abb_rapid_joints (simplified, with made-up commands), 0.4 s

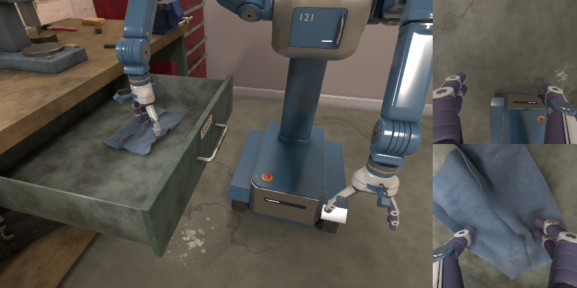R joints 140 48 95 128 46 -48, 492 -465 645, -1 0 -100, -60 -80 1, 100, tips 0 -59 146, 12 58 147, -12 58 147. L joints 113 -7 82 6 -26 92, 589 176 540, 5 -1 -100, 1 -100 1, 126, tips 0 75 145, 12 -74 147, -12 -74 147. Torso joints 484. Camera 1103 -30 1085, -76 -26 -59, -30 95 -3
T_ROB_R: MoveAbsJ [139.9,47.8,95.2,128.4,45.9,-47.8], v10, fine, tool0;
T_ROB_R: g_MoveTo 99.5;
T_ROB_R: Set_thumb [0.0,-58.9,146.0];
T_ROB_R: Set_index [11.5,57.6,146.6];
T_ROB_R: Set_middle [-11.5,57.8,146.7];
T_ROB_L: MoveAbsJ [112.9,-6.9,82.5,5.9,-26.4,91.8], v10, fine, tool0;
T_ROB_L: g_MoveTo 126.1;
T_ROB_L: Set_thumb [0.0,75.1,145.4];
T_ROB_L: Set_index [11.5,-74.0,146.6];
T_ROB_L: Set_middle [-11.5,-74.0,146.6];
Set_torso [484.3];

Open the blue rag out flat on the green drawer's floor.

T_ROB_R: MoveAbsJ [144.3,48.2,96.4,127.6,49.7,-40.4], v80, fine, tool0;
T_ROB_R: g_MoveTo 99.7;
T_ROB_R: Set_thumb [0.0,-58.9,145.1];
T_ROB_R: Set_index [11.5,57.4,146.6];
T_ROB_R: Set_middle [-11.5,58.8,146.7];
T_ROB_L: MoveAbsJ [112.8,-6.9,82.4,5.8,-26.5,91.8], v10, fine, tool0;
